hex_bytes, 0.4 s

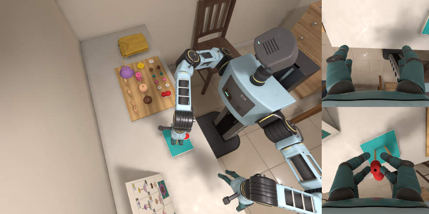R 61 768 229, -5 100 0, 2 0 100, 21, tips 19 -18 131, 19 18 131, -19 18 131, -19 -18 131. L 283 735 -8, 0 100 0, -39 0 92, 112, tips 19 66 131, 19 -66 131, -19 -66 131, -19 66 131. Base. Camera 945, -2 89 46, 100 2 0

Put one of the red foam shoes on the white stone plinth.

8157F88AE7F97F9802CFF800800800800800800800800800800800800800800800800800800000800800800800800800800800800800800800800800800
